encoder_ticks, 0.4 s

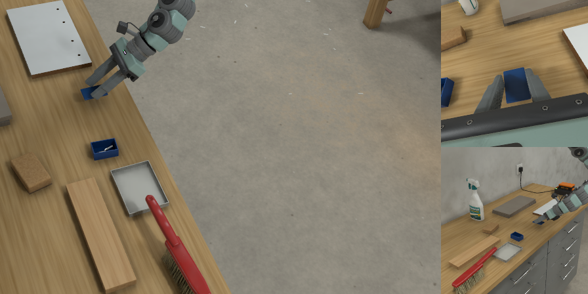R joints -25 -10 -26 30 -96 -28 98, 247 -123 54, 0 -78 -63, -100 0 0, 41. Torso joints 534. Base. Camera 1492 -469 1294, -57 35 -75, 41 90 10
1766,1936,1748,2390,959,1726,3165,41,534,0,0,2048

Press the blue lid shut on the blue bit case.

1907,1980,1816,2368,1027,1708,3080,30,534,0,0,2048
